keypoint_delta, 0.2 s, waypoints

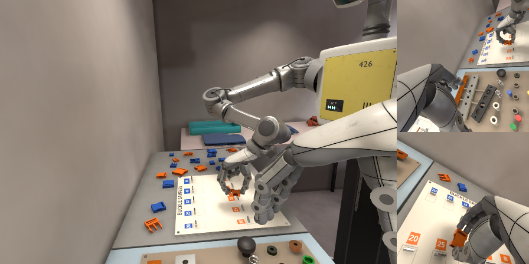R 107 354 622, 0 100 1, -97 0 24, 33, tips 14 25 134, 26 74 135, 7 74 135, -11 46 60. L 134 159 194, 0 100 0, 74 0 -67, 104, tips 9 10 133, 25 -112 135, 6 -113 135, -11 -113 131. Base. Camera 1224, -1 23 97, 100 4 0

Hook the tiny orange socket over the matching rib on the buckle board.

R525515450488499511515500488t501512498i499494499m499495499r500500500 L500500500 B500500500
